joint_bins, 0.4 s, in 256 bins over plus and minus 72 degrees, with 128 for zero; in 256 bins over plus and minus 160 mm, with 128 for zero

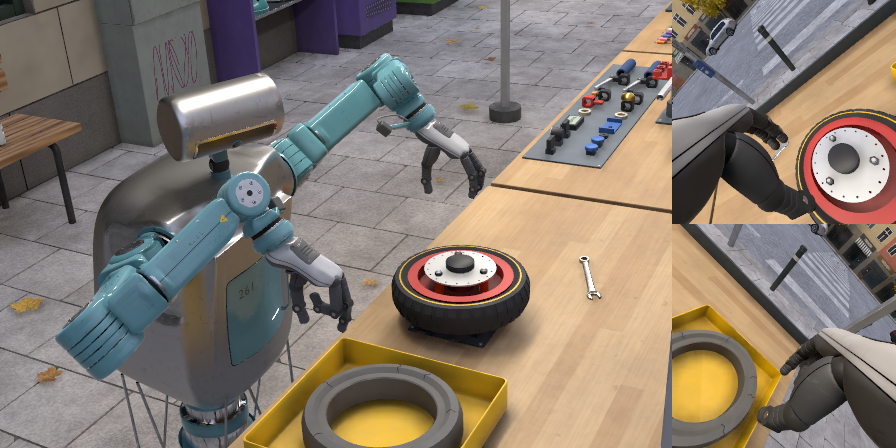R joints 123 64 -72 126 87 -98 61, 447 -259 271, 0 0 -100, 100 -1 0, 32, tips 16 15 124, 15 79 126, 6 44 74. L joints 149 63 -103 126 89 -87 68, 455 258 265, 1 0 -100, -99 -11 0, 72, tips 16 -3 124, 21 -90 125, 5 -91 125. Torso joints 219. Base. Camera 1066 -1297 1020, -44 78 -44, 89 45 -8

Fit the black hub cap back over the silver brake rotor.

128 128 128 128 128 128 128 83 128 128 128 128 128 128 128 128 128 128 132 130 127 131 130 116 192 128 128 128 128 128 128 128 128 128 129 128 128 128
